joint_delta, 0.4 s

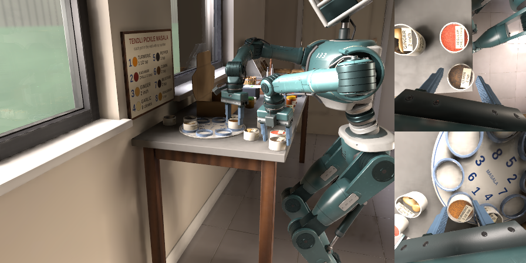R joints 101 9 -104 88 -78 78 32, 440 27 46, 0 1 -100, 71 -70 0, 57. L joints 116 73 -124 134 -77 72 -65, 293 234 35, -13 -23 -97, -87 50 0, 76. Torso joints 322. Base. Camera 449 1401 431, 10 -95 -30, -99 -10 -3

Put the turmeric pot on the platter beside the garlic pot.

R498500499500498498501495 L497500498500495497500500 B500500500
